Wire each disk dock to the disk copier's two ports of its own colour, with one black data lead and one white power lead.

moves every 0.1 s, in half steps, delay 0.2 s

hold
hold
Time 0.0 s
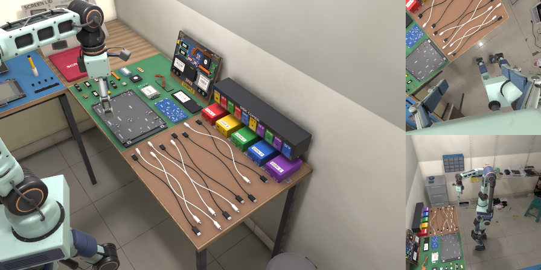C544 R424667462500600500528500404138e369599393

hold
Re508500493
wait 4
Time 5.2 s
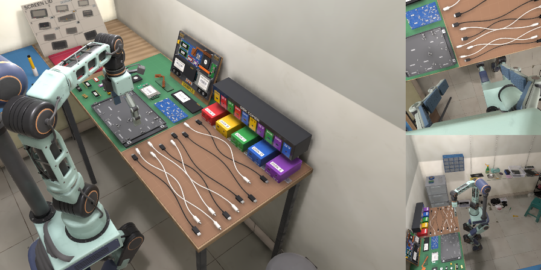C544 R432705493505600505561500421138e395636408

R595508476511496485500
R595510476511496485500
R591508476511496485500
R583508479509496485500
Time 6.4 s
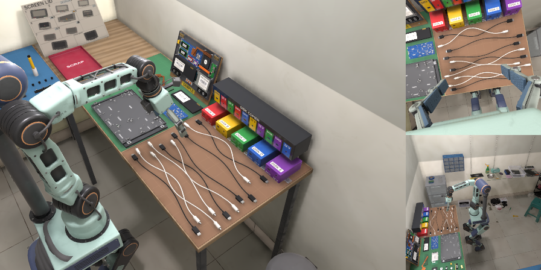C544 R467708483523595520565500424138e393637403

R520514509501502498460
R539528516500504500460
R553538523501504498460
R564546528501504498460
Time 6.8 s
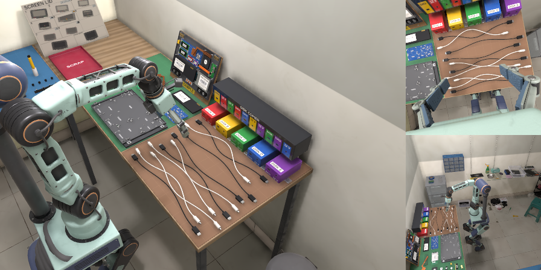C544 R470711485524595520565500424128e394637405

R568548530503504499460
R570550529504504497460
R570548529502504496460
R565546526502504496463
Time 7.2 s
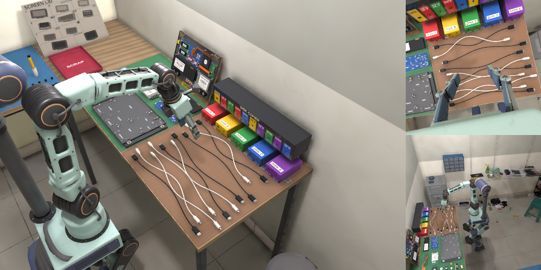C544 R484721491525595520562500422071e401636419

R559542525
R542530518504502497500
R528518511
R514508504501502498500
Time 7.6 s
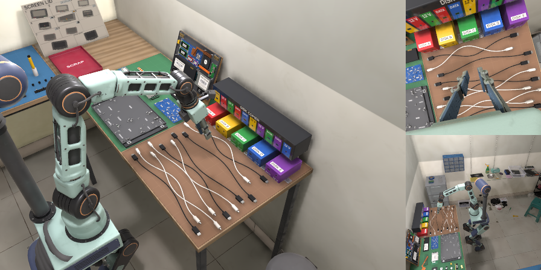C544 R499731497527594520560500420027e411639435

R504502502
hold
hold
hold
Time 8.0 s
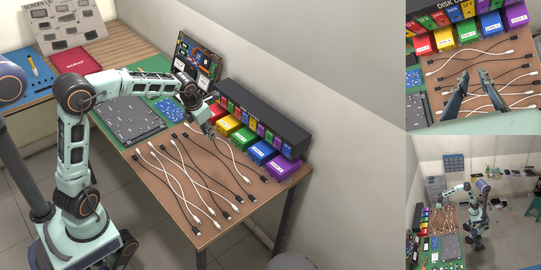C544 R501732498527594520560500420027e412639436

R504502495500506500495
R512506493500512500500
R521512488500522500500
R528516482500532500500
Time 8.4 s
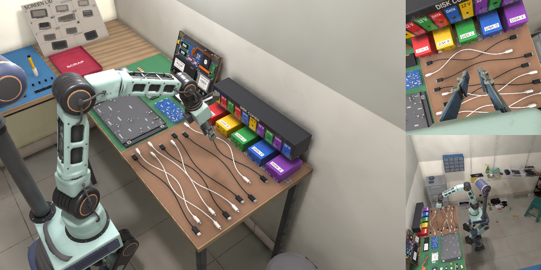C544 R502733497528594519556500417022e413640437

R532520480500536500500
R534520480500538500500
R534520479500538500500e510514536
R534520479501538498500
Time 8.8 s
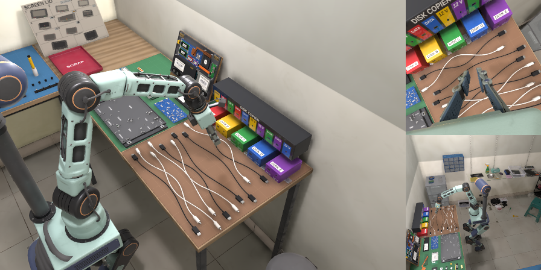C544 R508737493532594511533500406022e415641441

R533520478501538498500
R534520479500538500500
R534520479500538500500
R533520478498538499500
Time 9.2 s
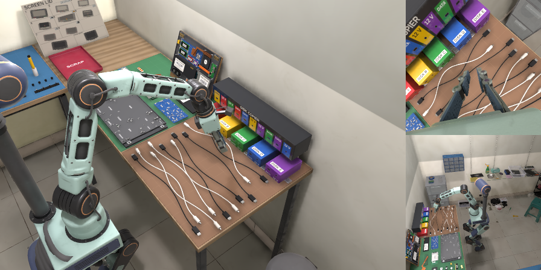C544 R515740488534594503508501400022e417644447

R533520478498536499500
R534520479501538498500
R533520478501538498500
R533520478500538500500
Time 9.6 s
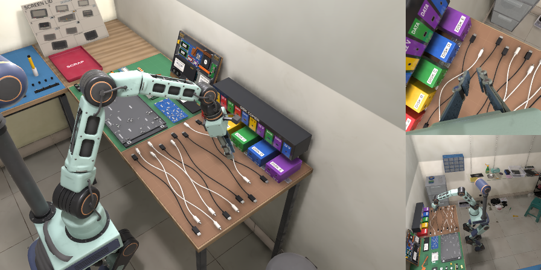C544 R523746483533594492476501403022e423650457

R533522478500538500500
R535522477500538500500
R532522480501538498500
R528526482501538498500
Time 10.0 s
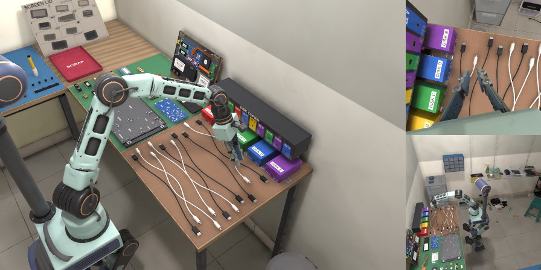C544 R530750478529594483449501414022e430658465

R526530483500538500500
R522530486500534500500
R516522490500524500500
R510514494498516499500
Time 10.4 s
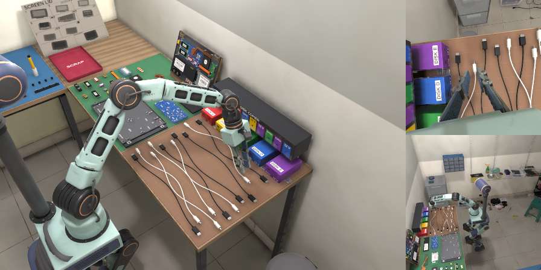C544 R536756474523594476427501432022e438667470

hold
R500502500501502498500
hold
hold
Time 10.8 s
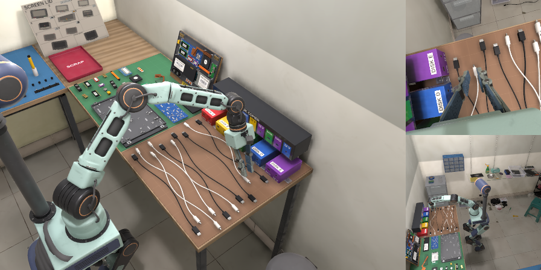C544 R537758474522594474422500437022e440669472

R498510499
R497518496500502500500
R498528495
R500534496500502500500
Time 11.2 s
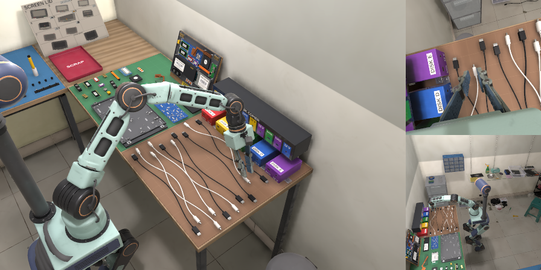C544 R537759473522594474422501438022e440669471

R499532497
R500522500
R500510500
hold
